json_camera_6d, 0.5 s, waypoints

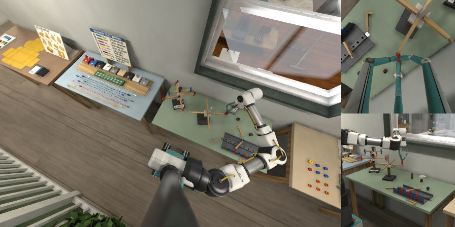R 519 -22 1010, -6 34 94, 6 -94 35, 8, tips 0 -8 199, 9 7 199, -10 7 199. Base. Camera 1178, -1 -38 -92
{"arm": {"position": [0.519, -0.022, 1.010], "rotation": [-0.997, -0.078, -0.031, 0.062, -0.936, 0.345], "gripper": 0.008, "thumb": [0.000, -0.008, 0.199], "index": [0.009, 0.007, 0.199], "middle": [-0.010, 0.007, 0.199]}, "base": [0.000, 0.000, 0.000]}

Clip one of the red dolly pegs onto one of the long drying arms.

{"arm": {"position": [0.517, -0.006, 1.047], "rotation": [-0.996, -0.078, -0.031, 0.062, -0.936, 0.346], "gripper": 0.000, "thumb": [0.000, -0.001, 0.197], "index": [0.000, 0.002, 0.196], "middle": [0.001, 0.002, 0.195]}, "base": [0.000, 0.000, 0.000]}
